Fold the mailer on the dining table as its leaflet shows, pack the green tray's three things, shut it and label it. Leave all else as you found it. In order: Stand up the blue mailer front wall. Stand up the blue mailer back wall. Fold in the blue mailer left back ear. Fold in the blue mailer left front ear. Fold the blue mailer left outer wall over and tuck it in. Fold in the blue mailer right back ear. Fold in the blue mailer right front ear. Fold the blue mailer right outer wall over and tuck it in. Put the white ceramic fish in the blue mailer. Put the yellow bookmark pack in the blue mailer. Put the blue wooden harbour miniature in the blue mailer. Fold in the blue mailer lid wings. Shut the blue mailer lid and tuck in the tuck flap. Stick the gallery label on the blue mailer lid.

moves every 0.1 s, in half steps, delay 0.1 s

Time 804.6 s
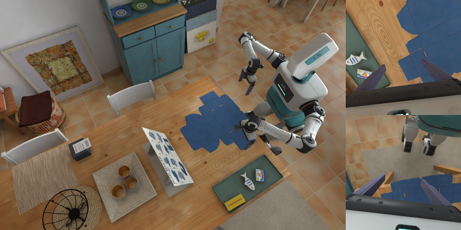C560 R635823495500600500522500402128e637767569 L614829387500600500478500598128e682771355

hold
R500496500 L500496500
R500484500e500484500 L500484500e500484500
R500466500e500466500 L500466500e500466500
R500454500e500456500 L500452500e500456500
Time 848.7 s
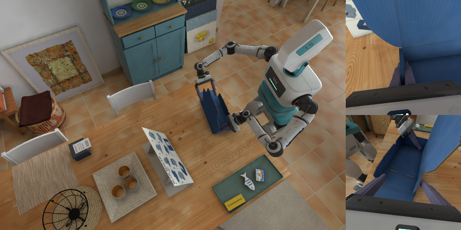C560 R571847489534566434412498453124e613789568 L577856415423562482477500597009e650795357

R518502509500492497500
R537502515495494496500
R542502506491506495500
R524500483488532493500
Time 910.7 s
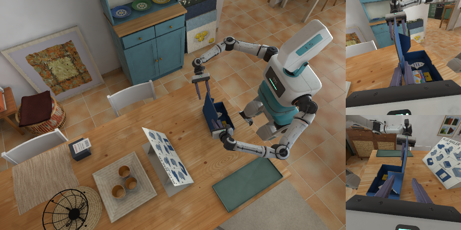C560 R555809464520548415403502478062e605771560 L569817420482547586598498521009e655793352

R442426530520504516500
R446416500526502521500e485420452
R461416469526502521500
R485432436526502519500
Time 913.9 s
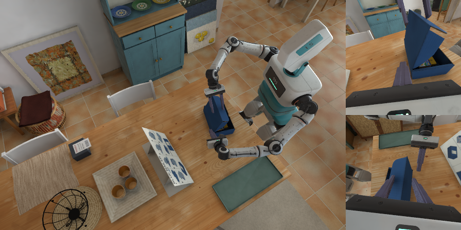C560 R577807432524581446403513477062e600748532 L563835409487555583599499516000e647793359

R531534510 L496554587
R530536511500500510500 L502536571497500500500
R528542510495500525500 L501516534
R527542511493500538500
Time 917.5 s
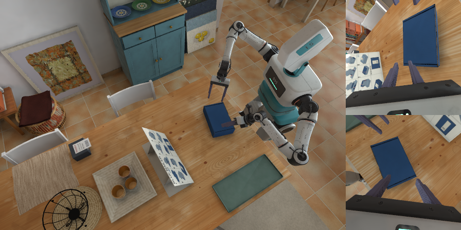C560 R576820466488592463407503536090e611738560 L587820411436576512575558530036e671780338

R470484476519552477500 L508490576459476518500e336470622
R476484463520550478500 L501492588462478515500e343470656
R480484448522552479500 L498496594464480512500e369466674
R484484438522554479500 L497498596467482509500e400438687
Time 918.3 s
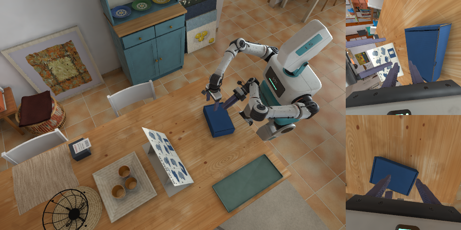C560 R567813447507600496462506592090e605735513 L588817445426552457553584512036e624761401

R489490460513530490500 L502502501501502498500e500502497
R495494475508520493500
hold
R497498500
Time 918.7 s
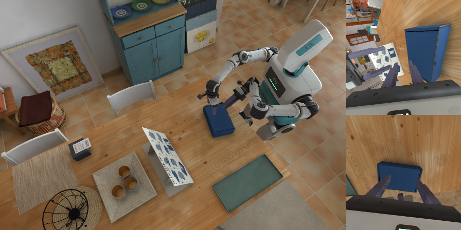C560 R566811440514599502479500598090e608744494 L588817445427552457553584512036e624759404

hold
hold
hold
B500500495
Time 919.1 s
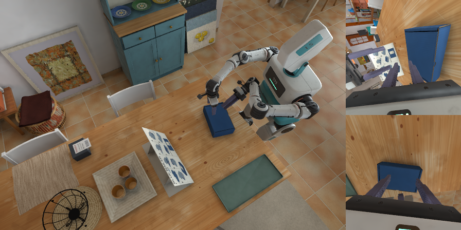C560 R565811440513599502479501598090e608744494 L588817445427553457553584512036e624759404

B500500487
B500500476
R500500503 B500500466
L499500502 B500500456
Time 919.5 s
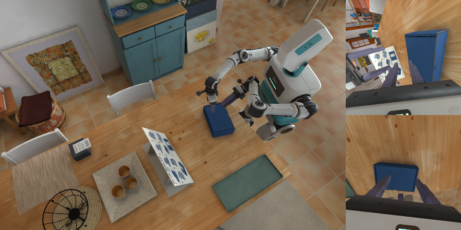C560 R564811447513599502484501599090e609744497 L587817451424553461554584509036e622759406

R499500502 B500500448
R499500502 L500500503 B500500440
B500500434
R500500503 B500500428
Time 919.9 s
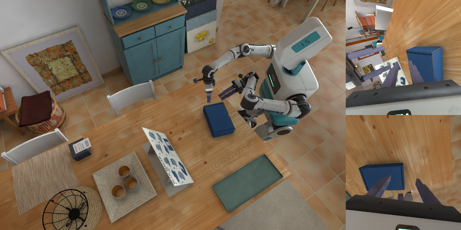C560 R562811471513599499501501600090e614744512 L585817470419553474555584500036e613760419

B500500424
B500500422
B500500421
B500500421
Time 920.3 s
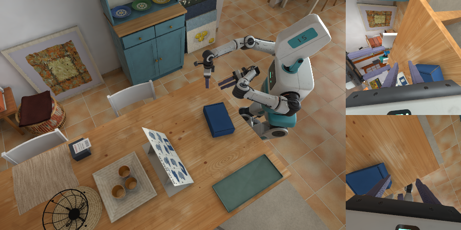C560 R566811503513599496524501597090e626744530 L589817497415553493553584487036e604760441

B500500423
B500500426
L500500500 B500500430
B500500435
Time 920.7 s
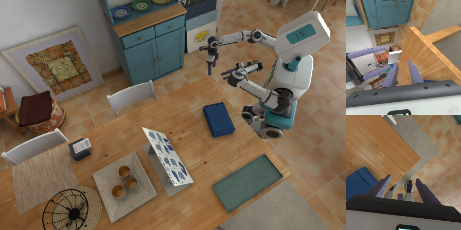C560 R577811533511599493546501589090e642744546 L598817522416553513549584476036e599760464

B500500442
B500500451
R500500497 B500500460
B500500469
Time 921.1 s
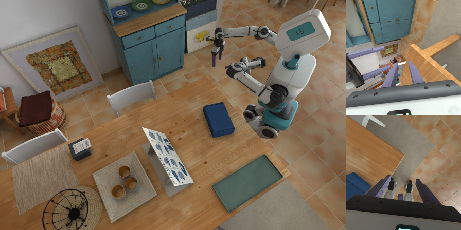C560 R589811552510599491560501580090e656744555 L608817538419553527544584468036e600760482

L498500499 B500500479
R498500499 B500500489
R497500497 L497500497 B503500494
B510500488
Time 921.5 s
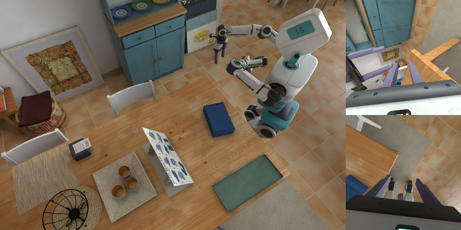C560 R594811558510599491564501577090e662744558 L612817543421553531542584465036e601760489

B519500476
R501502506 L502502504 B529499463
B537498452
B545498443
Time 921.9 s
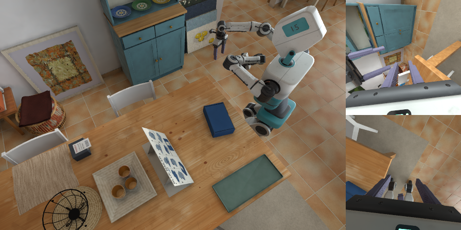C560 R594811573509599490570501571090e662744565 L611817556424552538539584462036e597760500

B551497435
R502502501 B555496429
L500502503 B558496425
B559496423
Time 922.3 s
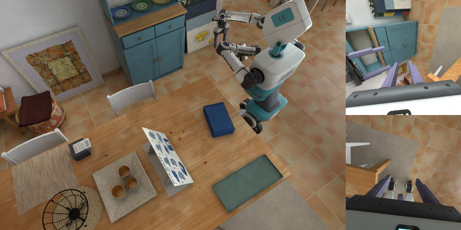C560 R602811608507599489583501555090e666744586 L614817589433553552531584455036e589760535

L502500501 B559496424
B558496426
B554496430
B549497436
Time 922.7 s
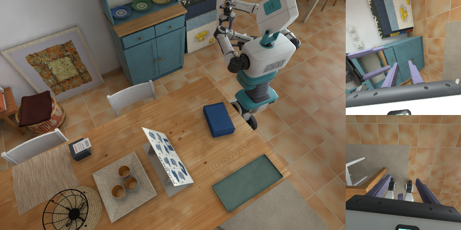C560 R618811646504599487594501535090e676744609 L626817624447553566520584449036e589760577

R501498498 B543498444
L498498499 B536498454
R498498499 B528499465
L500498497 B518499476
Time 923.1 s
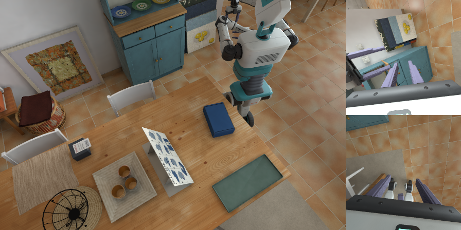C560 R634811669502599486598501519090e686744625 L638817646458553574511584446036e595760608

L498498496 B508500488
R497498497 B503500500
B505500508
B511500515
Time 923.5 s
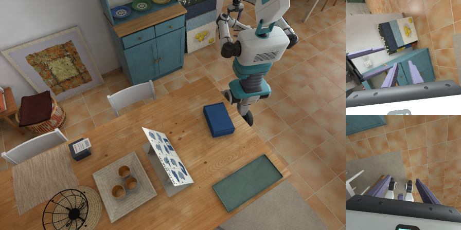C560 R637810673501599487599501517090e689744629 L641817650460553575510584446036e598760616

B518501521
R499502502 L496502502 B523501528
B528501535
B532501541
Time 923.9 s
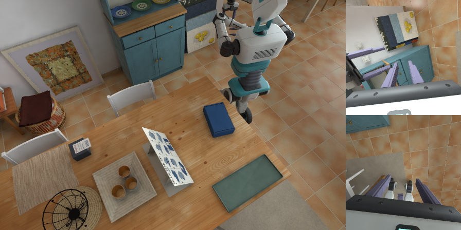C560 R625811679502599487597501524090e681744637 L630817656455553572513584447036e591760619

B537501547
B541502553
R497500500 B545503558
B549503562
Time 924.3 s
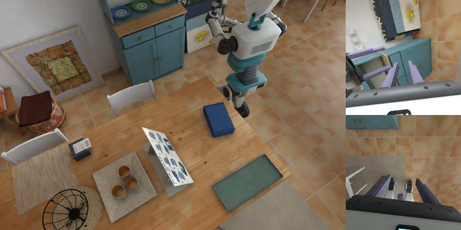C560 R600811688504599487592501538090e663744654 L609817667445553565521584450036e576760623

B552503567
B555503571
L498500499 B558504575
R498500499 B560505578
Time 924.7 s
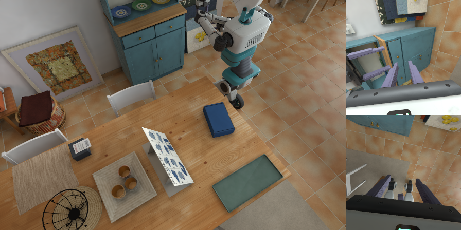C560 R564811695507599489583501556090e633744673 L577817675433553552531584455036e555760626

B562505580
B564505582
B565505583
B565505584
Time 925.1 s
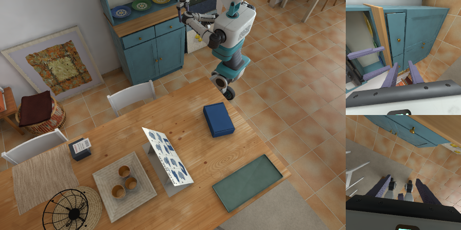C560 R520811692510599491566501575090e593744688 L537817677422553534541584464036e528760624

B565505584
B565505584
B564505583
B563505581
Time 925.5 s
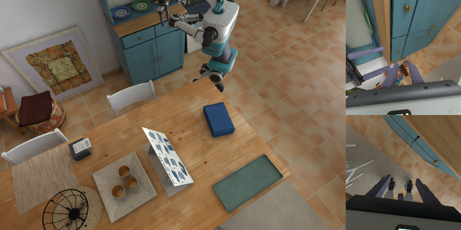C560 R476811679512599493545501589090e548744694 L497817668416553513549584476036e502760615

B561504579
B559504576
B557504573
B554503570
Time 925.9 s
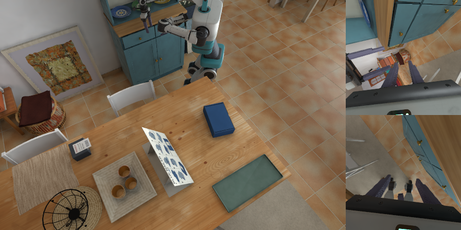C560 R440811656513599496523501597090e506744688 L463817651415553492553584488036e480760600

B551503566
B547503561
R500500500 B543502555
B539502550
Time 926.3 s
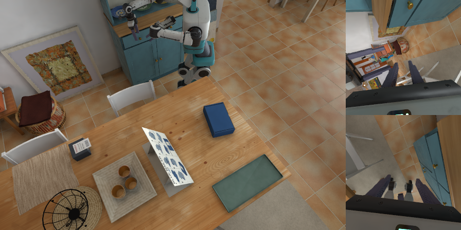C560 R415811632514599499503500600090e472744675 L438817631418553476555584499036e465760584

B535501544
B530501538
L500500503 B525501532
R502498501 B519501526
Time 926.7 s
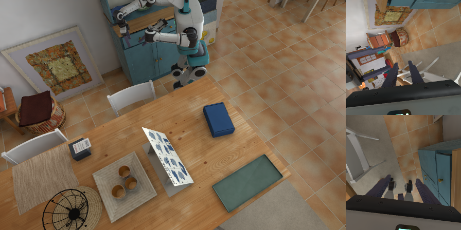C560 R401811614514599501490500600090e451744663 L424817616422553466554584506036e456760571

B514500519
R500498503 B509500512
hold
B506500500
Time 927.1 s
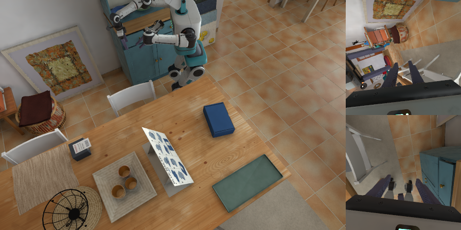C560 R397811606513599501485501599090e443744657 L420817609424553462554584508036e453760566

L502498501 B515500498
B527500498
B538500498
B548499497
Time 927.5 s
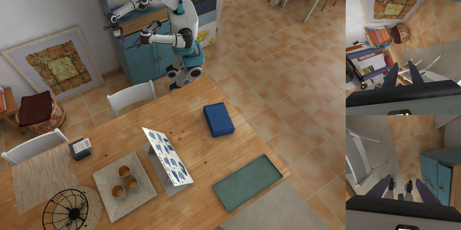C560 R389811606513599501486501599090e437744656 L412817609424553462554584508036e447760565

B556499496
B561500495
B564500495
B565500495
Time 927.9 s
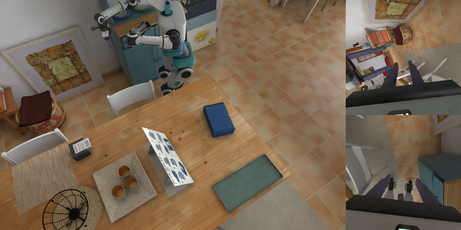C560 R364811604513599501487501599090e414744654 L387817607423553463554584507036e423760563

B564500495
B561500496
B556499496
B549499496
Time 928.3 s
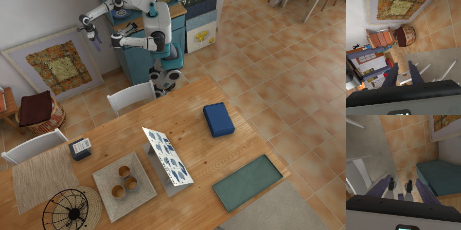C560 R336811602513599501488501599090e387744651 L359817604423553464554584507036e395760560

R502500501 B540500497
B530500498
B519500499
hold
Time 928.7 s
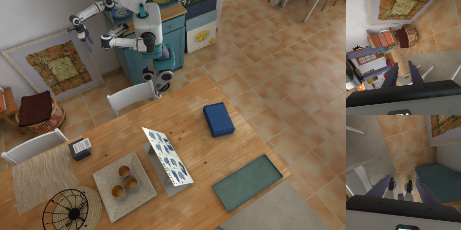C560 R320811601514599501489501599090e369744650 L343817603423553465554584506036e376760558

hold
hold
hold
hold
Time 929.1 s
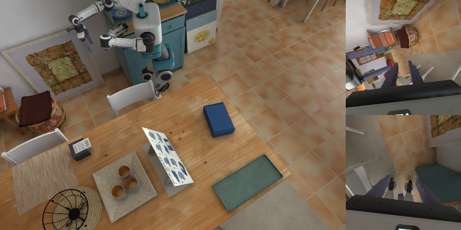C560 R320811601513599501489501599090e367744650 L343817603423553465554584506036e374760558

hold
hold
L499500450500496500500e505458471
L499500399499492502500e514414444
L501498378499490502500e525398438
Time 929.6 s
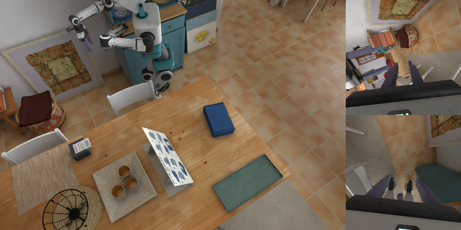C560 R319811601513599501489501599090e367744650 L343817600423552464554584507036e374756556

L500500379498490499500e534404442
L495500380498490499500e534432430
L489500377498490499500e532466413
L490500379500488500500e533494396
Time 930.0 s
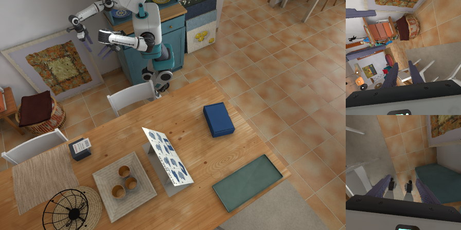C560 R319811601513599501489501599090e367744650 L342817573425551459553585509036e381737542

L492500380500488500500
L495500380497490500500
L499498381497490500500e558506400
L500500382500490500500e572540383
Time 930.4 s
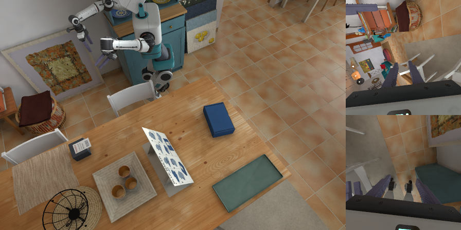C560 R319811601513599501489501599090e367744650 L340817547428551453552585513036e390736519

L500500382499490502500e587568370
L502502380499492502500e604582381
L505500380499490502500e613582401
L506500381499490502500e614576425
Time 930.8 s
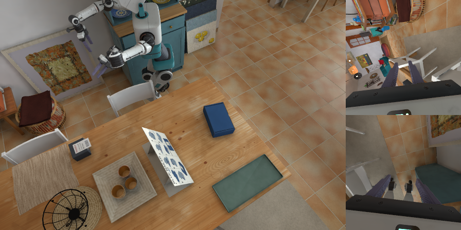C560 R319811601513599501489501599090e367744650 L340817521431551448551585516036e409748493

L509500381497490500500e611564446
L509498378497490500500
L507498380499490502500
L508500383497492503500
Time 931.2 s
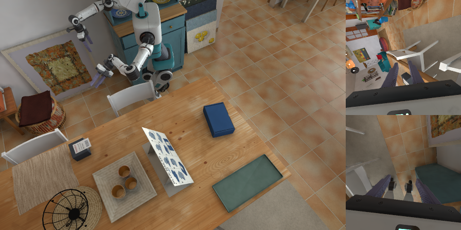C560 R319811601513599501489501599090e367744650 L341817495436551442550585519036e433762480

L509502384499492502500
L509504384499492502500
L505508383499492502500
L502510383499494502500
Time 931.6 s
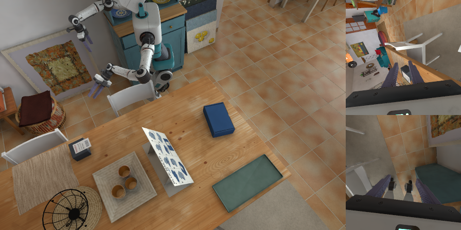C560 R319811601513599501489501599090e367744650 L343817469439549438547586521036e449766478

L502510383499494502500
L504512384500494500500
L501516385500496500500
L499516383499496502500
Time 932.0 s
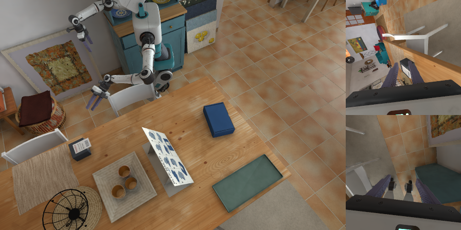C560 R319811601513599501489501599090e367744650 L343820443442549435546586523036e455767478

L499516386499494502500
L499514386
L499516386499496502500
L499516386499496502500
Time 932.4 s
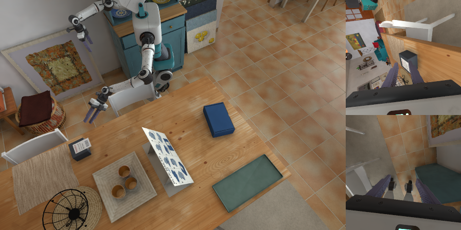C560 R319811601513599501489501599090e367744650 L343823418444548433545586524036e451767478

L498514395500496500500
L496508435500496500500
hold
L496500502
